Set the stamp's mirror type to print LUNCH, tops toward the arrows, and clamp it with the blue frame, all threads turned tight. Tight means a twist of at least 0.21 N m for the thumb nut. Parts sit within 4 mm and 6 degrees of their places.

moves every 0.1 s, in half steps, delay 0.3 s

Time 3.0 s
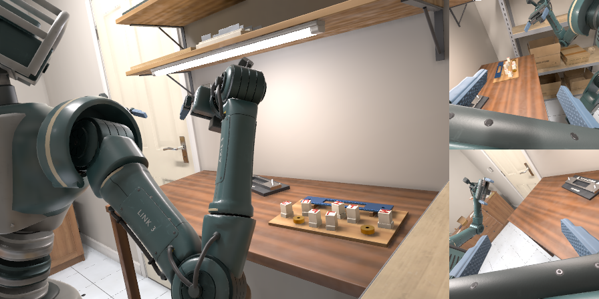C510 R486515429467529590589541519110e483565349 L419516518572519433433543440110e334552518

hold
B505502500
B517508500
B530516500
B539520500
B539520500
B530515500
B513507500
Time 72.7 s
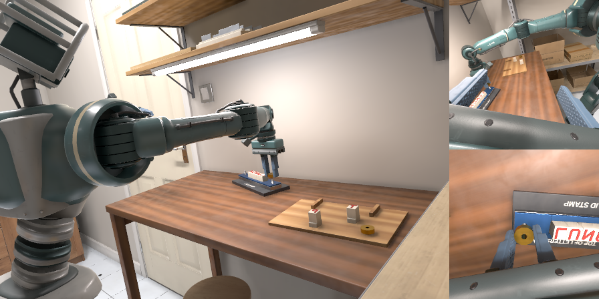C510 R530579526500600501434500575028e506520454 L420516538572519433433543440110e335553539

R498510500
R500510500
R500510500
R500512500
R500512500
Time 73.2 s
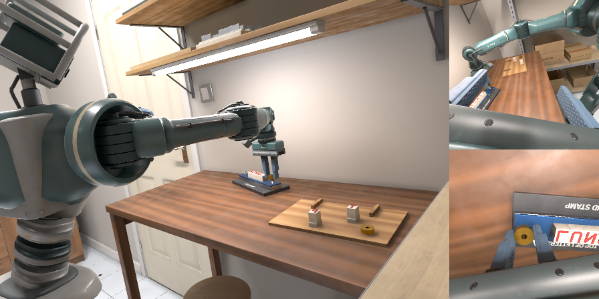C510 R529581525499600501433499575028e506521454 L420516538572519433433543440110e335553539

R500510500
R500508500
R500500500
hold
hold
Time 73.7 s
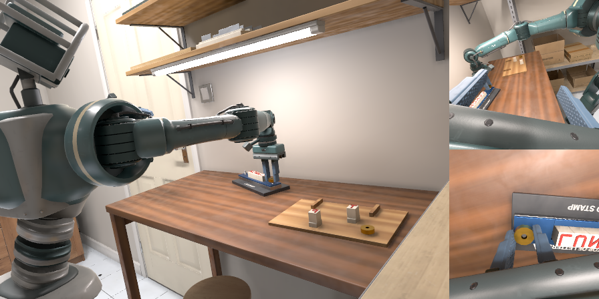C510 R530584525499600501434499575028e506522454 L420516538572519433433543440110e335553539

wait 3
R500500500500546500506
R498500500500590500500
R500500500500610500500
R500500500502612500500
R500500500502612500500
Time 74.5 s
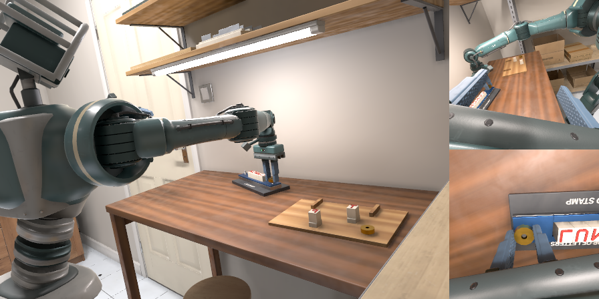C510 R529584525499600500460499592028e506522455 L420516538572519433433543440110e335553539

R500500500500612500500
R500500500500612500500
R500500500500610500500
R500500500500610500500
R500500500500612500500
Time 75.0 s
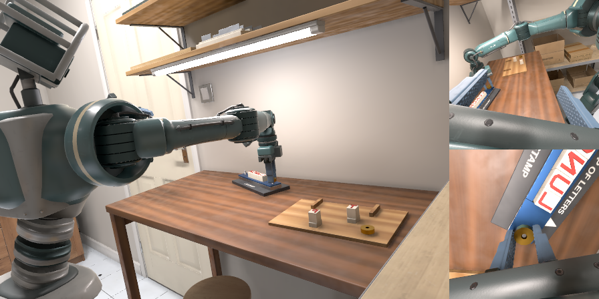C510 R530584525499600501557500582028e506522454 L420516538572519433433543440110e335553539

R498500500500610500500
R498500500500610500500
R498500500500610500500
R498500500500610500500
R498500500500612500500
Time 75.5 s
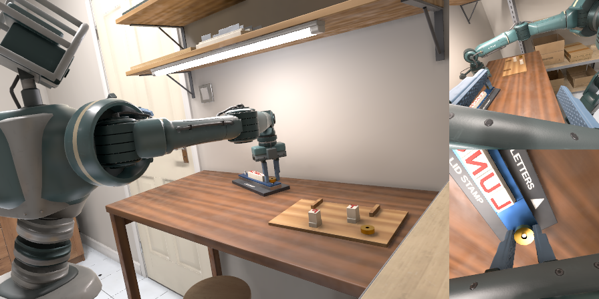C510 R530584525499600501600501495028e506523454 L420516538572519433433543440110e335553539

R498500500500610500500
R498500500500612500500
R498500500500612500500
R498500500500612500500e500492498
R498500500500610500500
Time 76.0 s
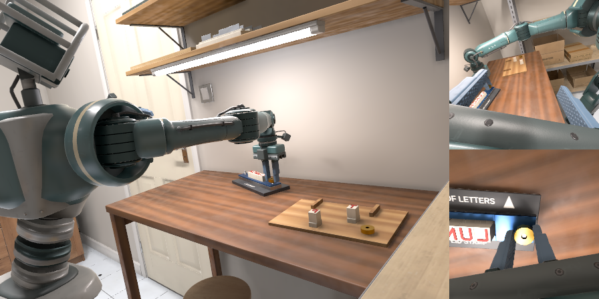C510 R530584525499600501549501413028e506523454 L420516538572519433433543440110e335553539

R498500500500612500500
R498500500500610500500
R498500500500610500500
R498500500500612500500
R498500500500612500500
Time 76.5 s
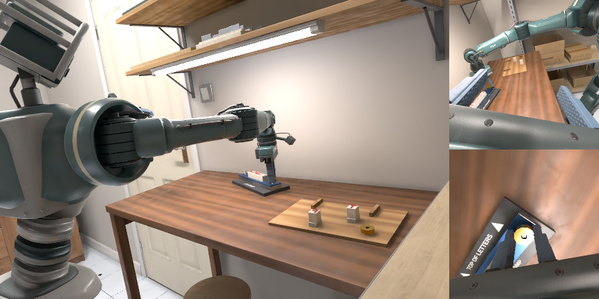C510 R530584525499600501452500413028e506522454 L420516538572519433433543440110e335553539

R498500500500604500510
R498500500500566500509
hold
R502500500500504500500
R502500500500494500500
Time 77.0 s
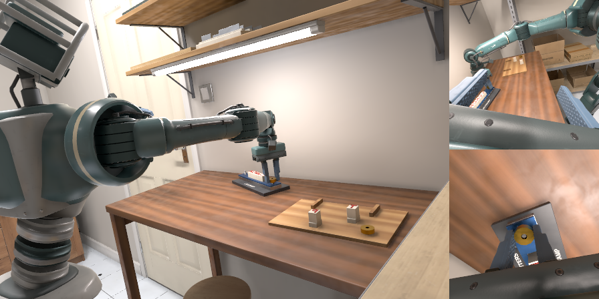C510 R529584525499600500402499483037e506522454 L420516538572519433433543440110e335553539

R500500500500454500500
R500500500500410500500
R500500500500390500500
R500500500500386500500
R500500500500384500500
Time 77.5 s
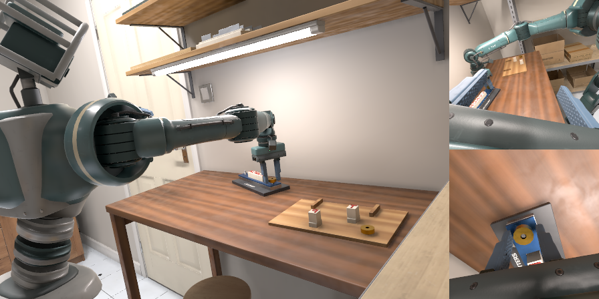C510 R529584525499600501411499454037e506522454 L420516538572519433433543440110e335553539

R500500500500386500500
R500500500500384500500
R500500500500386500500
R500500500500386500500
R500500500500384500500
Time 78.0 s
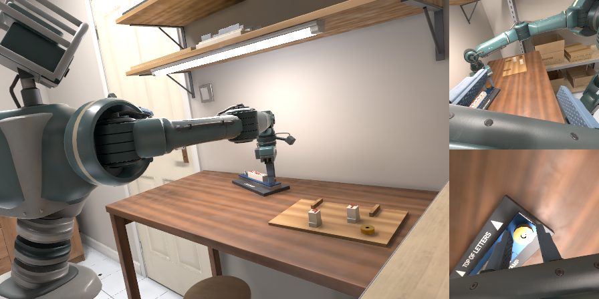C510 R529584525499600501496501400037e506522454 L420516538572519433433543440110e335553539

R500500500500384500500
R500500500500386500500
R502500500500386500500
R502500500500384500500
R500500500500386500500
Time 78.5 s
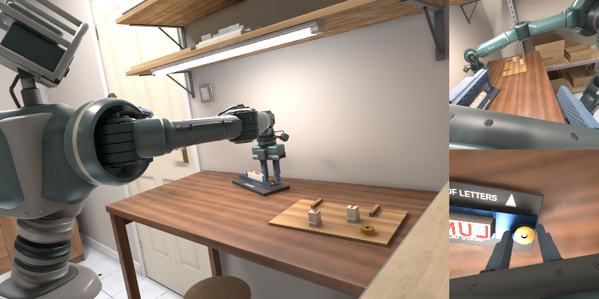C510 R529584525499600501584501446037e506523454 L420516538572519433433543440110e335553539

R498500500500386500500
R500500500500386500500
R500500500500386500500
R500500500500386500500
R500500500500386500500
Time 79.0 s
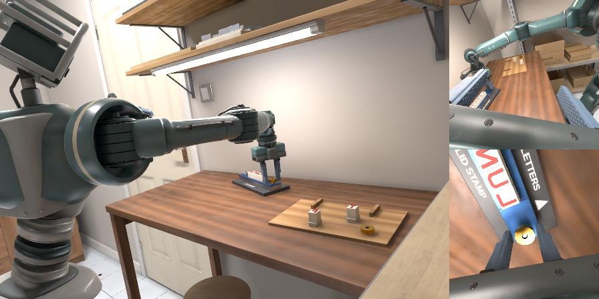C510 R529584525499600501589500546037e506523454 L420516538572519433433543440110e335553539

R500500500500386500500
R500500500500384500500
R500500500500384500500
R500500500498386500500
R500500500498386500500
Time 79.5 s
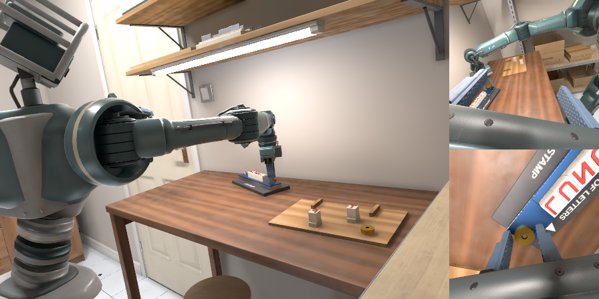C510 R529584525499600501503499600037e506523454 L420516538572519433433543440110e335553539

R500500500500394500500
R500498500500432500500
hold
R500500500500496500500
hold
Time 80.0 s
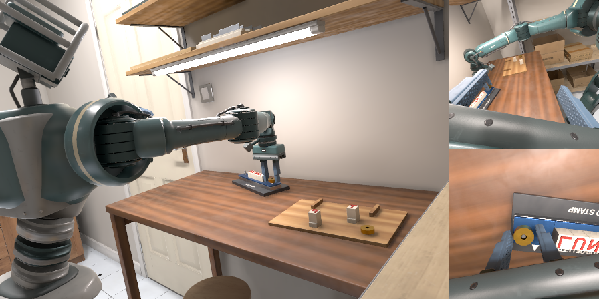C510 R529584525499600501423499564037e506523454 L420516538572519433433543440110e335553539

hold
R500500500500500500488
hold
hold
hold
R500500500500508500500
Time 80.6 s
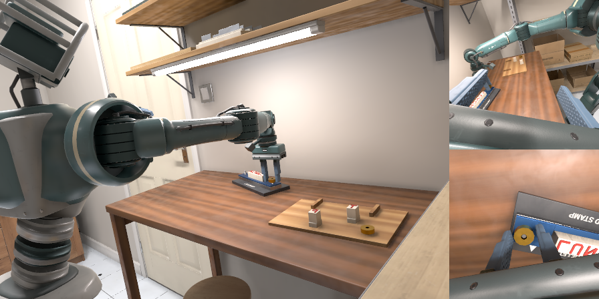C510 R529584525499600501422499563030e506523454 L420516538572519433433543440110e335553539

R500500500500548500494
R500500500500590500500
R500500500500610500500
R500500500500614500500
R500500500500614500500
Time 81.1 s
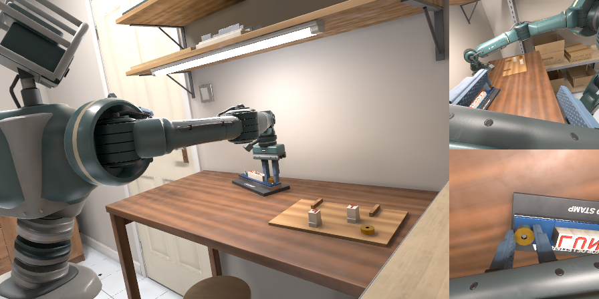C510 R529584525499600501446499584029e506523454 L420516538572519433433543440110e335553539

R500500500500616500500
R500500500500616500500
R500500500500616500500e500492498
R500500500500614500500
R500500498500616500500
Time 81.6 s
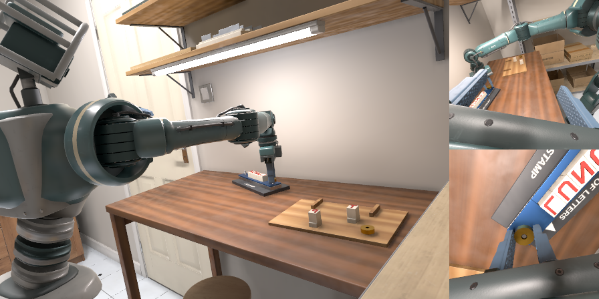C510 R529584525498600501546500589029e506523454 L420516538572519433433543440110e335553539

R500500498500614500500
R500500498500616500500
R498500498500614500500
R498500498498614500500
R498500498498614500500
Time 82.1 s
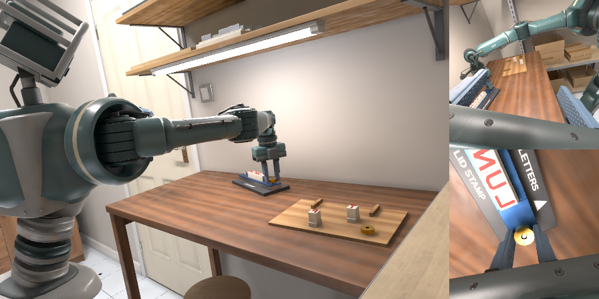C510 R530584526499600501600501504029e506522454 L420516538572519433433543440110e335553539

R498500498500614500500
R498500498500616500500
R498500498498614500500
R498500500500614500500
R498500500500616500500
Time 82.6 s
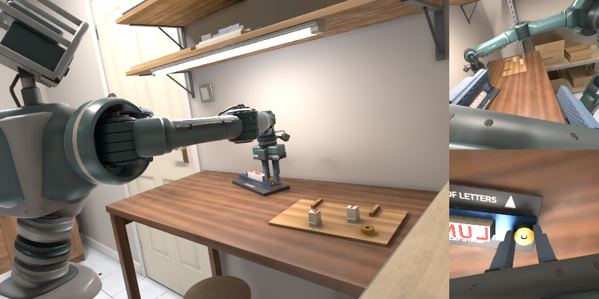C510 R530584525499600501554502416029e506523454 L420516538572519433433543440110e335553539

R498500500500616502500
R498500500500614502500
R498500500500614500500
R498500500500616500500
R498500500500616500500e500496500
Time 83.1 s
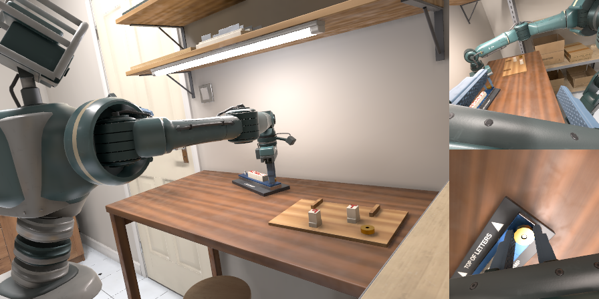C510 R530584525499600501454500411029e506523454 L420516538572519433433543440110e335553539

R498500500500608500510
R498500502500568500508
hold
R502500500500504500500
R502500498500492500500
